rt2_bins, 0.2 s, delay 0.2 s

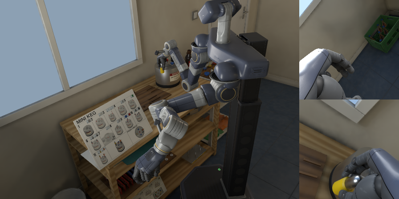R 302 -580 213, 0 0 -100, 46 -89 0, 21, tips 15 27 124, 24 62 125, 5 63 126, -10 43 56, -22 41 51. L 445 502 257, 0 0 -100, -95 -33 0, 45, tips 15 -17 124, 24 -76 126, 7 -77 125, -10 -40 66, -21 -40 60. Base. Camera 406 1125 979, 1 -85 -52, -100 4 -8

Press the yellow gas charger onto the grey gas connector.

0 129 102 153 128 128 126 240 128 128 128 128 128 128 128 128 128 128 128 128 128 128 128 128 128 128 128 128 128 137 128 128 128 128 128 128 128 128 128 128 128 128 128 128 128 128 128 128
